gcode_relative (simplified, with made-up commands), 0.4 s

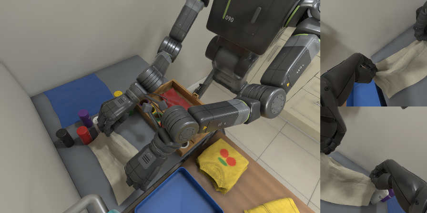R 677 -49 102, 43 -3 -90, 90 -6 43, 0, tips 16 53 119, 22 58 126, 3 56 125, -13 52 122, -27 53 110. L 694 121 90, 4 0 -100, -100 7 -4, 0, tips 16 -53 119, 21 -57 125, 5 -54 124, -13 -51 122, -27 -53 109. Base. Camera 782 243 608, -48 -40 -78, -71 70 8

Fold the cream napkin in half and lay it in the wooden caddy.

T1 G91 G1 X-0.1 Y-0.4 Z35.8
T2 G91 G1 X-0.3 Y-0.6 Z35.9
